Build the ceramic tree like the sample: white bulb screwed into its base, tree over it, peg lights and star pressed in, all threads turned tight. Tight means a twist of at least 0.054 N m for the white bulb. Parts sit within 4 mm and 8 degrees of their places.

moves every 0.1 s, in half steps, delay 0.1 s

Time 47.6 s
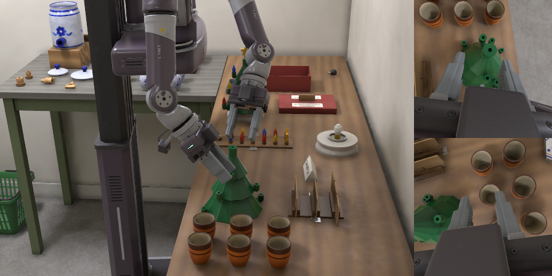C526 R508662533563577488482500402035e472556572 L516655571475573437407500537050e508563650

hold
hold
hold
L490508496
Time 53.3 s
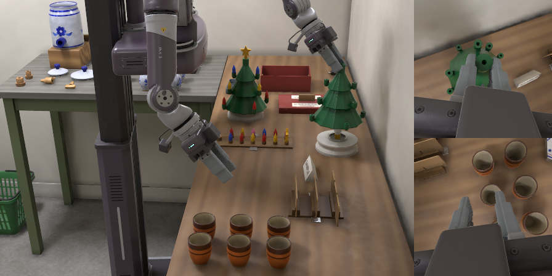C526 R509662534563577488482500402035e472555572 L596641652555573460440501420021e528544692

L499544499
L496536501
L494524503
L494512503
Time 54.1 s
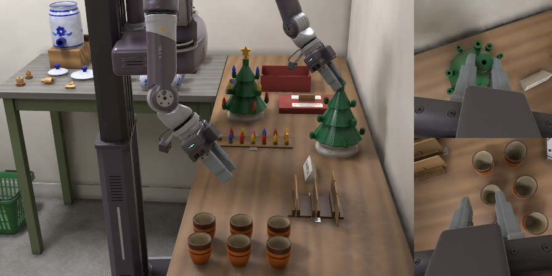C526 R509662534563577488482500402035e472555572 L596654651555573460441500420021e532553690

hold
hold
L497502503500500500515
hold
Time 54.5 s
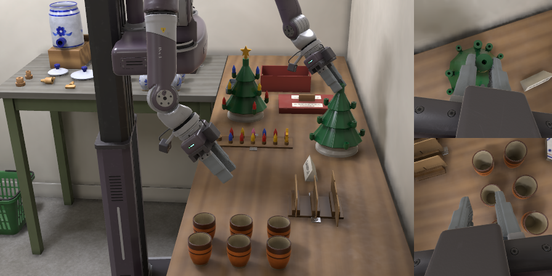C526 R509662534563577488482500402035e472555572 L596654651555573459441500419023e532554690

hold
hold
L492488506
L482472513
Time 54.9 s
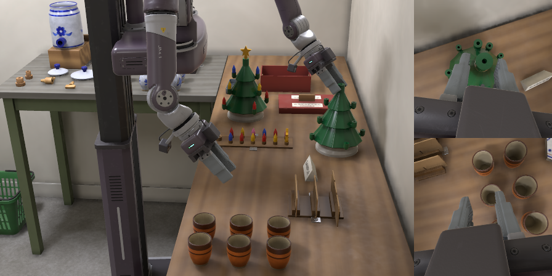C526 R509662534563577488482500402035e472556572 L596654652555573459441500420036e532553690

L468458519500502500500
L455452520501504501500
L434464513503510503488
L411490502503520503500
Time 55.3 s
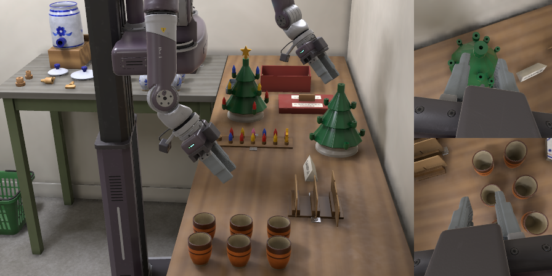C526 R509662534563577488482500402035e472556572 L586646655553573458438501422024e526543693

L397514493501526504500
L392532492503530506500
L393544498506530506500
L395552503504532504500
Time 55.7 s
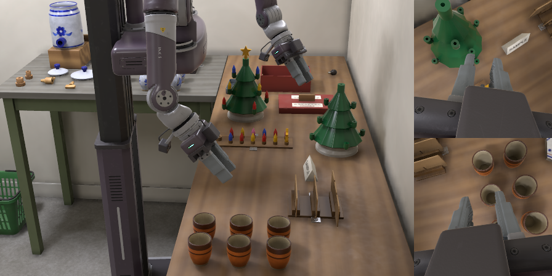C526 R508662534563577488482500402035e472556572 L565651653542576451424501435024e521542692

L398556509504532504500
L401560515504530504500
L404564520504530504500
L408566527504530504500
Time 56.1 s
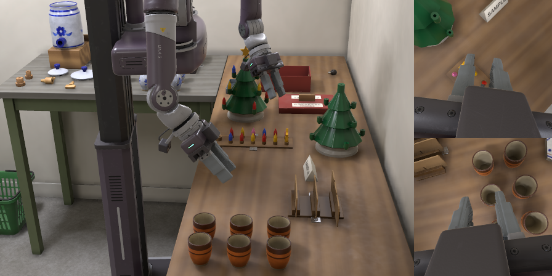C526 R508662534563577488482500402035e472555572 L544664656529579446411501454024e522550690

L412566534504530504500
L417568539506530503500
L427566540506530503500
L438562537506528503500
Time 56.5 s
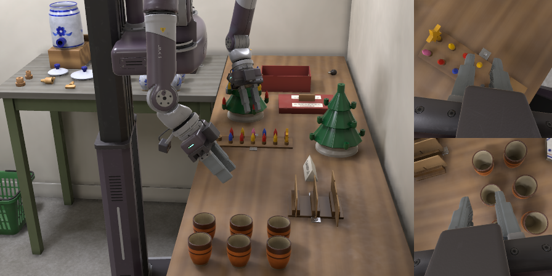C526 R508662534563577488482500402035e472555572 L527679663515581444403500474024e526564692

L456552527504522501500
L476540513503512500500
L489526503501506501500
L496512501
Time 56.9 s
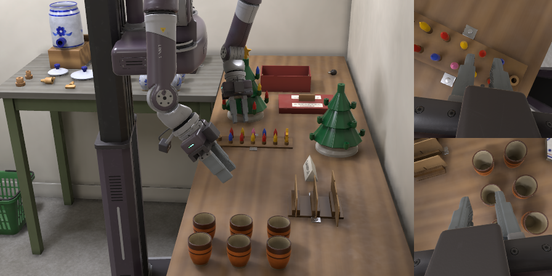C526 R508662534563577488482500402035e472556572 L521688666508583444401500485024e528573694

hold
hold
hold
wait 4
L501514496
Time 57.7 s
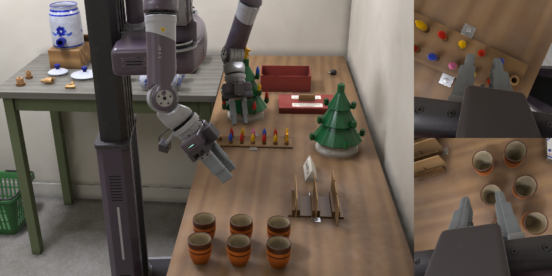C526 R508662534563577488482500402035e472556572 L521688666508583444401500485024e528573694

L503530489
L504538484
L504538482
L503530486
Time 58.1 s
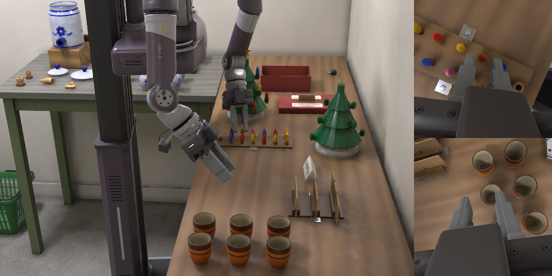C526 R508662534563577488482500402035e472556572 L522696662508583444401499486024e528581690

L501520490501498499500
hold
hold
hold
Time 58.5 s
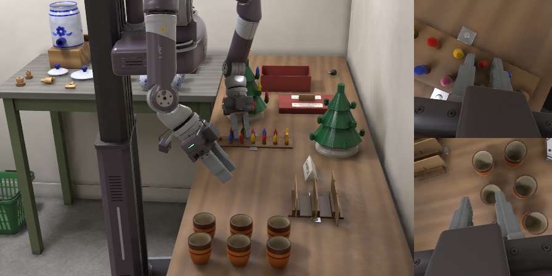C526 R508662534563577488482500402035e472555572 L522698661509583445401500485024e527583688

hold
L500500500499500499476
hold
hold
hold
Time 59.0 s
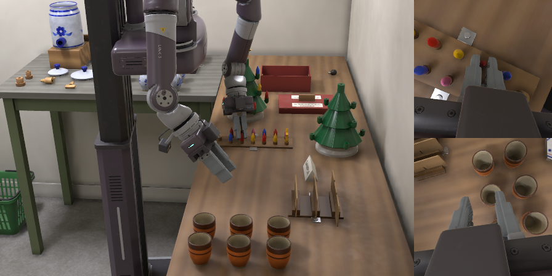C526 R508662534563577488482500402035e472556572 L522698661509583445401501485010e527583688

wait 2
L500478503
L506454503
L531436506
L555428510499498501500
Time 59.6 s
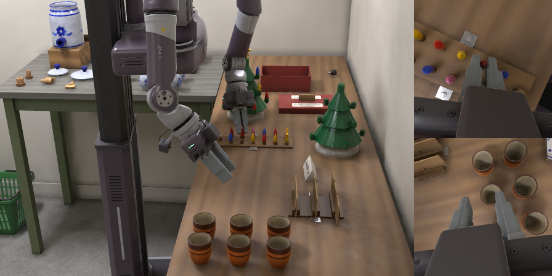C526 R509662534563577488482500402035e472556572 L523692661509583445401501485010e527579689

L578434512500496503500
L593446514500496500500
L603456515500496500500
L606464518500494500500
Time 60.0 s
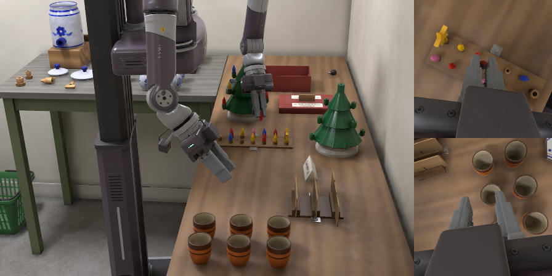C526 R508662534563577488482500402035e472556572 L543678664510583445402500482010e533562698

L608472519500494500500
L609478518500494500500
L608484517501494499500
L609490518500494497500
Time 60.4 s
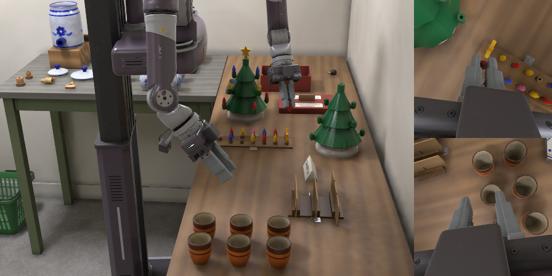C526 R509662534563577488482500402035e472556572 L566674667512583445402499478010e540560703

L608498517
L603508518499494499500
L591524517
L572536512500494500500
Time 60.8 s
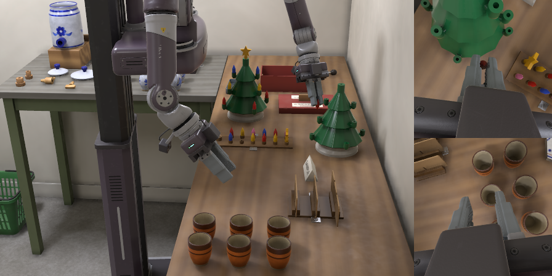C526 R509662534563577488482500402035e472556572 L588676671514583445403499475010e547568707

L542538508
L517534503
L503520500500498497500
hold
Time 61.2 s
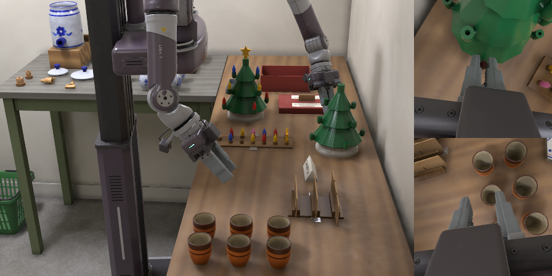C526 R509662534563577488482500402035e472556572 L594683672515583446404500473010e549577708

hold
hold
L497508503
L497518503
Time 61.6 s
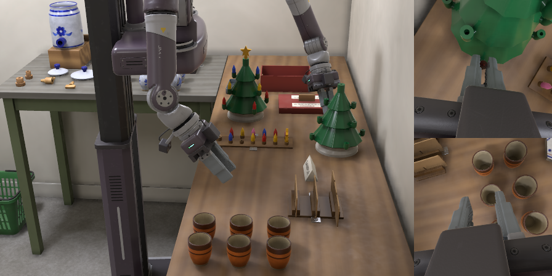C526 R509662534563577488482500402035e472556572 L594684672515583446404500473010e549578708

L499518501
L499512501
hold
hold
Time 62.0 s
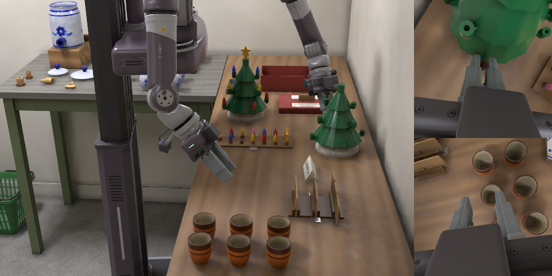C526 R509662534563577488482500402035e472556572 L594686672516583446404500473010e549580708

hold
L497506500
L497510500
L499510499
L499512499
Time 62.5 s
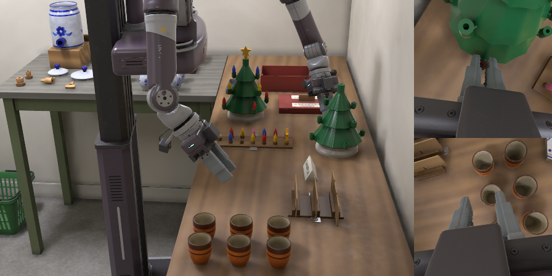C526 R509662534563577488482500402035e472556572 L594687671516583446404500473010e549581708

L499510499
L499510499
hold
hold
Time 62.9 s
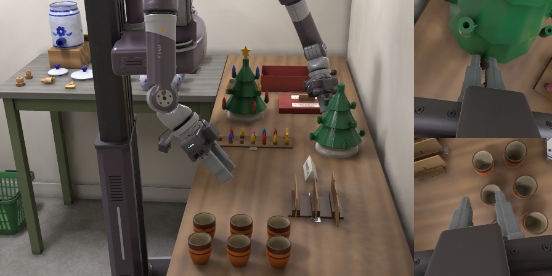C526 R508662534563577488482500402035e472556572 L594688671516583446404500473010e549582708

L497504500
L496498501
hold
hold
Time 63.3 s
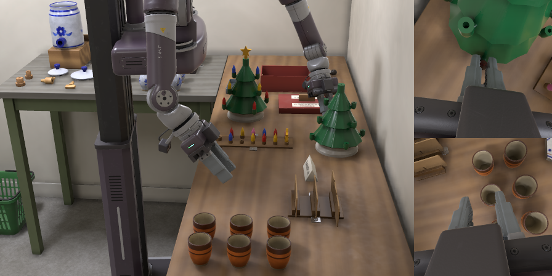C526 R509662534563577488482500402035e472556572 L594688671516583446404500473010e549582708

hold
L499498501500502500510
L499498501
hold
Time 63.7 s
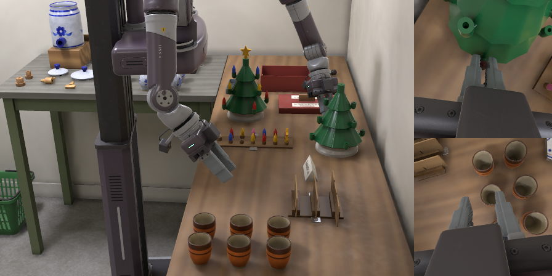C526 R509662534563577488482500402035e472556572 L594688671515583446404500474020e549582708

hold
L497494503
L494480511
L493466518
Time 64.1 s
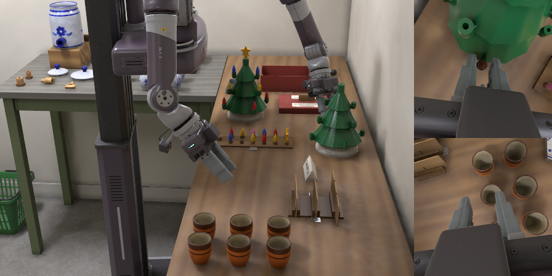C526 R509662534563577488482500402035e472556572 L594687672515583446404500474020e549581708

L484458513
L473458502500502500504
L450462482
L429464466499504501500
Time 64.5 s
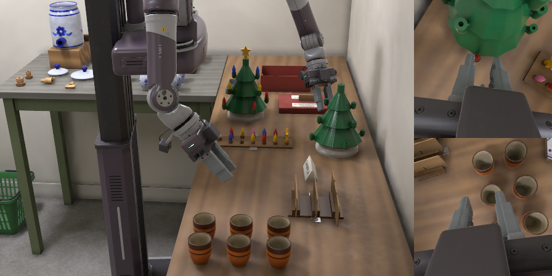C526 R509662534563577488482500402035e472556572 L590679673515583446404501474024e548573709

L411472459499506501500
L401480461500508500500
L394492471500506500500
L391502479499506501500
